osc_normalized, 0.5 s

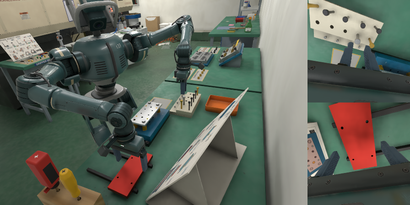R 563 -216 65, -1 1 -100, -92 -38 0, 100. L 423 229 126, 0 0 -100, 47 -88 0, 27. Base. Camera 963 -400 565, -67 53 -52, 65 75 -9

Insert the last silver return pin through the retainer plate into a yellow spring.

[0.000, 0.000, 0.000, 0.000, 0.000, 0.000, -0.81, -0.005, 0.025, -0.080, 0.000, 0.000, 0.000, 0.52, 0.000, 0.000, 0.000]
